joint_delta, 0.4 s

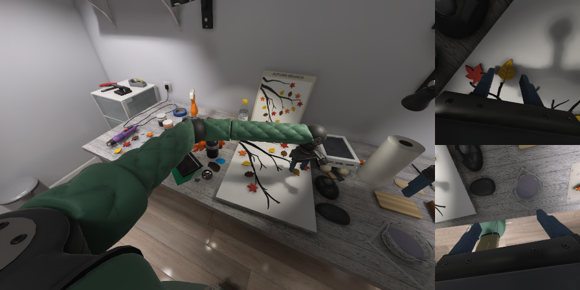R joints 125 83 -117 133 98 -93 50, 523 -425 1040, 0 0 -100, 0 -100 0, 110. L joints 73 12 -86 89 73 -90 -72, 744 -167 808, 0 0 -100, -53 85 0, 51. Torso joints 630. Base. Head 21 41. Camera 141 24 1397, 70 27 -66, 35 -93 -1

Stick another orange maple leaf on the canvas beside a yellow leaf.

R499500499500499501500500 L517568530568523466620500 T501
